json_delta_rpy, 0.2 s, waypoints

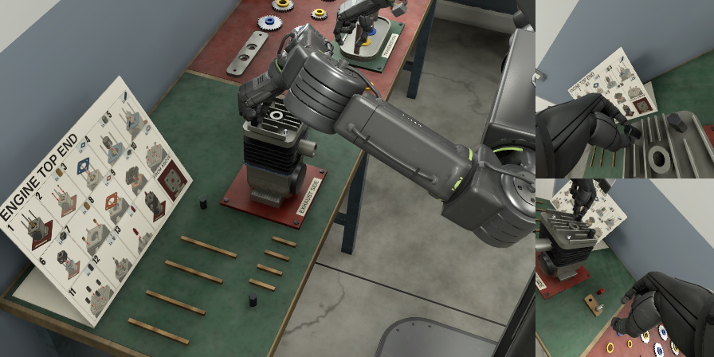R 454 -289 1072, 0 0 -100, 97 26 0, 15, tips 13 20 104, 13 58 105, 5 36 62, -8 34 55, -18 33 50. L 566 -14 1038, 2 2 -100, -90 -44 -3, 2, tips 9 -29 105, 14 -50 106, 6 -38 58, -8 -35 52, -18 -34 47. Base. Camera 150 930 1954, 26 -63 -73, -92 -38 1

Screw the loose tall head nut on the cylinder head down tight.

{"right": {"position": {"x": -0.5, "y": -0.1, "z": -0.2}, "rotation": {"roll": -0.1, "pitch": -0.2, "yaw": -0.5}, "grip": 0.19, "thumb": {"thumb_x": -0.6, "thumb_y": 0.1, "thumb_z": 0.0}, "index": {"index_x": -0.7, "index_y": -0.1, "index_z": 0.1}, "middle": {"middle_x": -0.1, "middle_y": 0.2, "middle_z": -0.2}, "ring": {"ring_x": 0.0, "ring_y": 0.0, "ring_z": 0.1}, "little": {"little_x": 0.1, "little_y": 0.0, "little_z": 0.1}}, "left": {"position": {"x": -0.1, "y": -1.0, "z": -0.2}, "rotation": {"roll": 0.0, "pitch": 0.0, "yaw": -0.1}, "grip": 0.01, "thumb": {"thumb_x": 1.8, "thumb_y": -15.2, "thumb_z": -3.0}, "index": {"index_x": 3.5, "index_y": 13.9, "index_z": -4.0}, "middle": {"middle_x": -0.1, "middle_y": 0.0, "middle_z": -0.8}, "ring": {"ring_x": -0.1, "ring_y": -0.5, "ring_z": -0.4}, "little": {"little_x": -0.6, "little_y": 0.0, "little_z": 0.1}}, "base": {"forward": 0.2, "left": 0.0, "turn_left": 0.0}}
